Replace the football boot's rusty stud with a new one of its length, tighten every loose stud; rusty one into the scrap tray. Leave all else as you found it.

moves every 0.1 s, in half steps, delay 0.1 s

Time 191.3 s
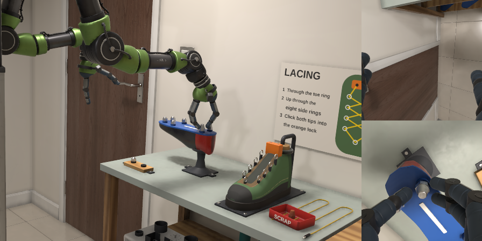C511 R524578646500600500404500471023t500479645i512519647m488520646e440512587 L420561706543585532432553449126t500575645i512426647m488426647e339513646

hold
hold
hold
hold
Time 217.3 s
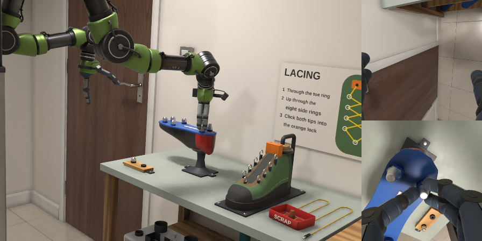C511 R524578646499600500488500401004t500489645i512510646m488510646e448509585 L420561706543585532432553449126t500575645i512426647m488426647e339513646

R496500498500498500500t500502499i500499499m500498499
R495500496500496500500t500499500i500501500m500501500
R495498496500488500500t500498500i500502500m500502500
R495498496500474500500t500497500i500504500m500504500
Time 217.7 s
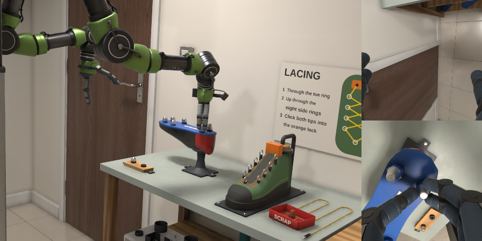C511 R524578646499600500490500401006t500487645i512510646m488511646e448509585 L420561706543585532432553449126t500575645i512426647m488426647e339513646

R496496498498438501500t500496500i500505500m500505500
R497494499500404500500t500493500i500508500m500507500
R500492500500382500500i500506501m500506500
R499496498500374500500t500497500
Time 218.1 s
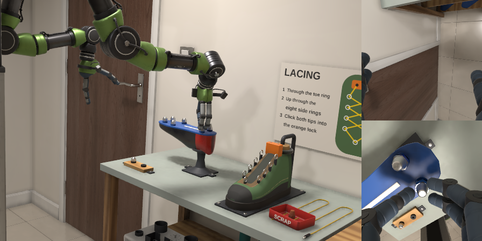C511 R523578646500600499531499405018t500481645i512517646m488516646e453507587 L420561706543585532432553449126t500575645i512426647m488426647e339513646

R499496498500374500500
R497496499500380500500
R496496500500416500500
hold
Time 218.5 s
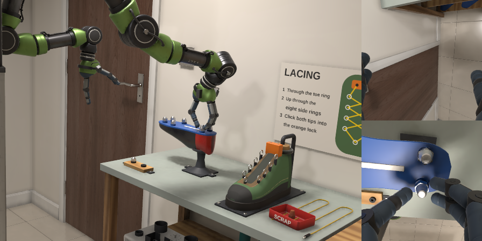C511 R524578645501600499588499452022t500479645i512519646m488519646e465498595 L420561706543585532432553449126t500575645i512426647m488426647e339513646

hold
hold
hold
hold
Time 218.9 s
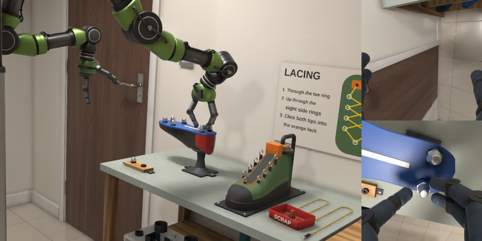C511 R523578646501600499592499461022t500479645i512519646m488519646e468495597 L420561706543585532432553449126t500575645i512426647m488426647e339513646

R499498498
R499504498500494500500t500507500i500495500m500496500
R497514495499480498500t500509500
R497518495499476498500t500504500i500495500m500496500
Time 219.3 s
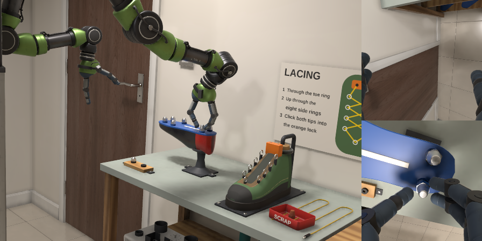C511 R523578645501600499593499463017t500483645i512517647m488518646e468494597 L420561706543585532432553449126t500575645i512426647m488426647e339513646

Rt500504500i500495500m500496500
R498506497t500499500i500499500m500496500
Ri500501500m500496500
Rt500509496i500492497m500494498
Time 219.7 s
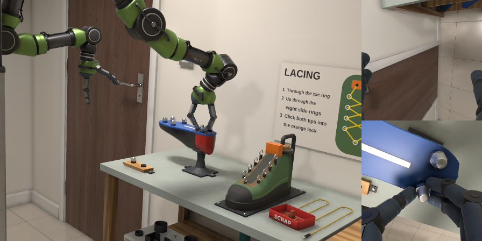C511 R523580645502600499596498472012t500485645i512514647m488513646e470492599 L420561706543585532432553449126t500575645i512426647m488426647e339513646

Rt500520490i500484493m500488494
R498498497500506500500t500521490i500483493m500488494
R498498497500514500500i500483492
R499498498501528502500t500522489i500481491m500489495
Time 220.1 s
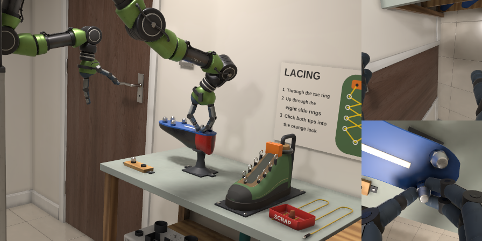C511 R523581645501600499595498470007t500487644i512513646m488509645e470492599 L420561706543585532432553449126t500575645i512426647m488426647e339513646

R499496498501540502500t500524487i500479490m500487494
R498496497501550502500
R498498497501554502500t500523488
R498498497501556502500m500485493
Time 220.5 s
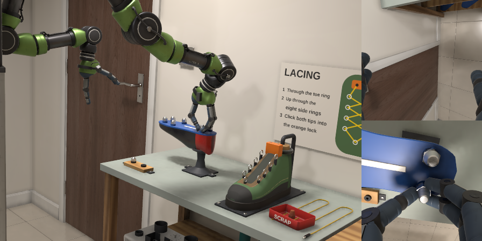C511 R523581646501600499586499448006t500488644i512512646m488511645e467495597 L420561706543585532432553449126t500575645i512426647m488426647e339513646

R497498495501556502500
R497498495501556502500
R496498493501556502500i500482491m500482492
R496498493501546502500
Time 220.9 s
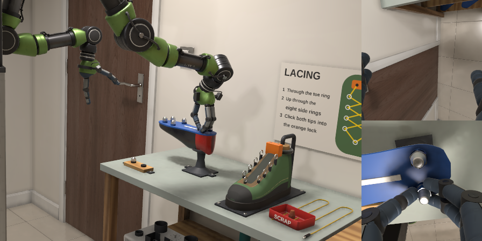C511 R524581646500600499564499423007t500488644i512510646m488513646e462500592 L420561706543585532432553449126t500575645i512426647m488426647e339513646

R493498493501530502500
hold
Ri500484492m500479491
hold
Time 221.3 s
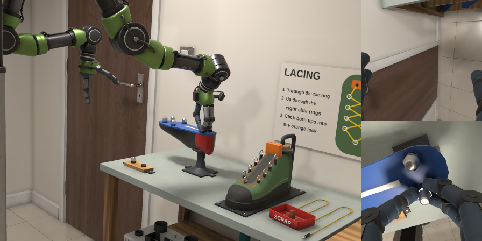C511 R524581646501600500551500414007t500488644i512509646m488514646e459503590 L420561706543585532432553449126t500575645i512426647m488426647e339513646

hold
R495492492499502503500t500512495i500492497m500489496
R496486493499500503500t500499500i500500499m500499500
R496482493499496503500t500499500i500502500m500502500
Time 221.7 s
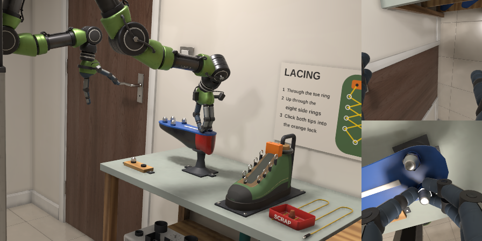C511 R524580646501600500552500414007t500487644i512509646m488514646e458504590 L420561706543585532432553449126t500575645i512426647m488426647e339513645

R496482493499492503500t500498500i500503500m500503500
R497484495499478503500t500498500i500504500m500504500
R496490498500466500500t500497500i500503500m500503500
R500494500500458500500
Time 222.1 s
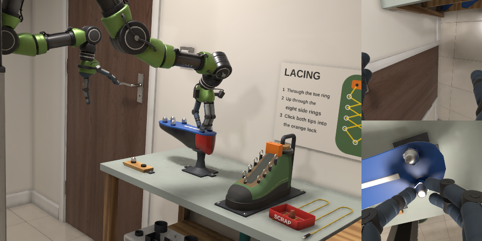C511 R523578645499600500559500419014t500484645i512513646m488517646e459503590 L420561706543585532432553449126t500575645i512426647m488426647e339513645

R500496500500456500500t500498500i500505500m500501500
R500498500500456500500t500498500i500505500m500501500
R497498499500458500500m500501500
R496498498499470498500t500498501
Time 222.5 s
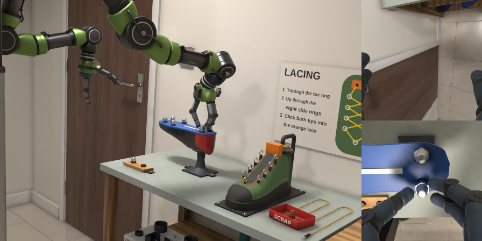C511 R524578646500600500578500438020t500481645i512518646m488518646e464499593 L420561706543585532432553449126t500575645i512426647m488426647e339513646

R497496499
hold
hold
hold
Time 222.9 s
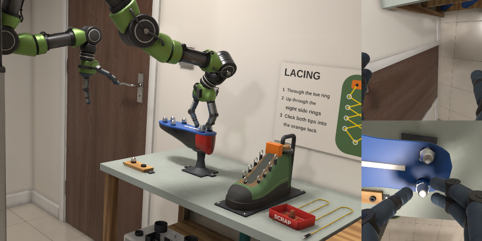C511 R523577645501600499584499446022t500479646i512519646m488519646e466497595 L420561706543585532432553449126t500575645i512426647m488426647e339513646

R499498498500484500500t500498500i500502500m500502500
R498498497500466500500
R496498498501434497500t500499500
R496498498500406496500
